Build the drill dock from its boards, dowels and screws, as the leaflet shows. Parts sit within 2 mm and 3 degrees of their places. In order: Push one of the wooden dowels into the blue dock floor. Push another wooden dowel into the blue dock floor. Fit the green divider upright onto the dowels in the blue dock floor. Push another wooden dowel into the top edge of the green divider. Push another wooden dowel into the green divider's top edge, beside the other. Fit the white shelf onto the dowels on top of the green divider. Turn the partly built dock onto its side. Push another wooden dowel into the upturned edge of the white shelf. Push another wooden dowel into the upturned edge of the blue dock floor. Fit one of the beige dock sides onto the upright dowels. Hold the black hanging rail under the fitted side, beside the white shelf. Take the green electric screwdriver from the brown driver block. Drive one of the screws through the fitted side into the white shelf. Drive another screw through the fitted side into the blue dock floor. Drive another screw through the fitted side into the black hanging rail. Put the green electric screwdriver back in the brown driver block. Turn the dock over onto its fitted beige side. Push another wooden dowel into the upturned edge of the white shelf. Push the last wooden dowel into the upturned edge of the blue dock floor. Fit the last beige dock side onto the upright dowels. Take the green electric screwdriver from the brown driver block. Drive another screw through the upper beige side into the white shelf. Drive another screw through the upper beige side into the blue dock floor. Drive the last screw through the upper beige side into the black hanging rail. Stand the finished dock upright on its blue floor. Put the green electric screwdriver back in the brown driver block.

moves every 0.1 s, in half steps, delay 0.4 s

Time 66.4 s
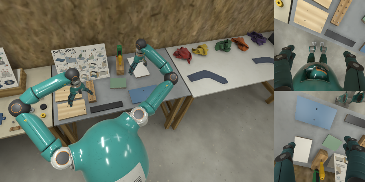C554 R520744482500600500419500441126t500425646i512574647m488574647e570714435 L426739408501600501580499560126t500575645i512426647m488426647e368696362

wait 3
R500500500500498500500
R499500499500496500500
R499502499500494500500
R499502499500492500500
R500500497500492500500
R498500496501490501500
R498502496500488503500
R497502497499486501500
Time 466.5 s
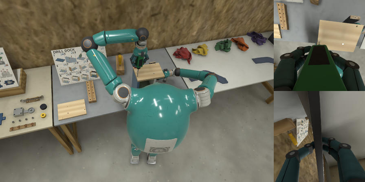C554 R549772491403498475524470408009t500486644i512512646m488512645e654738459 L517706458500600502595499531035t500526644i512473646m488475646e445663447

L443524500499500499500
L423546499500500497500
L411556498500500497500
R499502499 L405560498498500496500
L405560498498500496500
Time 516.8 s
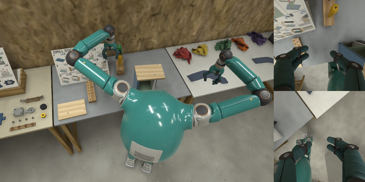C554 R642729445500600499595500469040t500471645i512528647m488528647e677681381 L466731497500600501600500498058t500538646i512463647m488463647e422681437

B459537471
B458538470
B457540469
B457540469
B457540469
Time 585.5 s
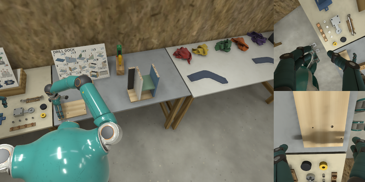C554 R375794419500600502529502404126t500410636i512589637m488589637e438696404 L319731378500600500526500597042t500530646i512471647m488471647e291679309

R500518500
R501512499
hold
hold
hold
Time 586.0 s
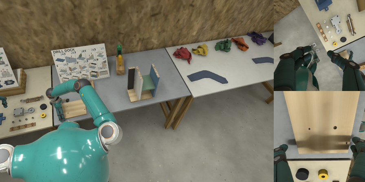C554 R374802419499600502530502405126t500410636i512589637m488589637e436703404 L319731378500600500526500597042t500530646i512471647m488471647e291679309

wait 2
R499502501
hold
R500504500
hold
R500502500
hold
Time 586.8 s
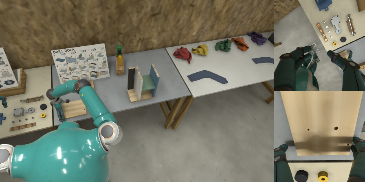C554 R374804419499600502530502405126t500410636i512589637m488589637e436704404 L319731378500600500526500597042t500530646i512471647m488471647e291679309

hold
R500496500 L501494499
R500494500
hold
hold
hold
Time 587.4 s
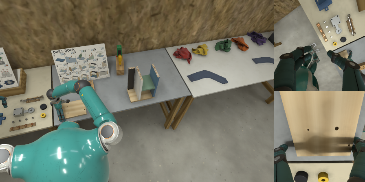C554 R374805419499600502530502405126t500410636i512589637m488589637e436705403 L319731378500600500526500597042t500530646i512471647m488471647e291679309

hold
Rt500504503i500496503m500494504
Ri500495503
Rt500505503i500495503m500494504
Rt500505503i500495503m500499500
Rt500504503i500501500
hold
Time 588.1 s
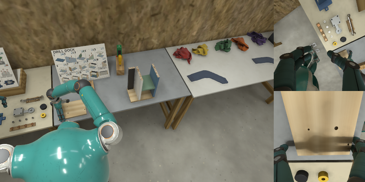C554 R374804419499600502530502405126t500411637i512587638m488587639e436704404 L319730378500600500526500597042t500530646i512471647m488471647e291679309

Rt500503502i500501499
Rt500504503m500501500
Rt500504503m500501500
Rt500504502
Rt500504502
Rt500504502i500501500
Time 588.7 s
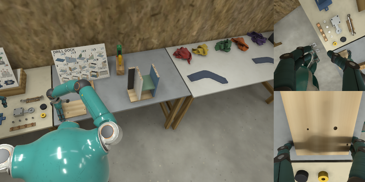C554 R374804419499600502530502405126t500417641i512586640m488585639e436704404 L319730378500600500526500597042t500530646i512471647m488471647e291679309

Rt500502501
hold
Rt500501500
hold
Rt500497498i500498501m500498501
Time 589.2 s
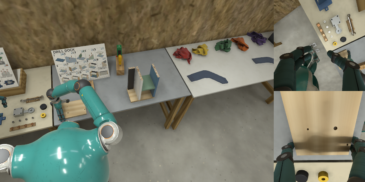C554 R374804419499600502530502405126t500424645i512586639m488586639e436704404 L319730378500600500526500597042t500530646i512471647m488471647e291679309

Rt500507502i500489505m500489505
Rt500527506i500476509m500476509
Rt500548505i500462510m500462510
Rt500552503i500460509m500460509
hold
R500500500i500460509
Rm500460509
hold
R500500500 Lt500499500i500501500
R501492501496500504500 Lt500491498i500507498m500506499
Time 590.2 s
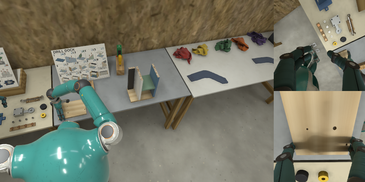C554 R374804419499600502530503405126t500430647i512581642m488580642e436704404 L319730378500600500526500597042t500530646i512471647m488471647e291679309

R504482501493500510500 Lt500497500i500503500m500503500
R507468501491498519500 Lt500488497i500510498m500509498
R511456502490498526500 L500500500t500502501i500499501m500499501
R516446506489500533500
R520440507488500537500 Li500496501
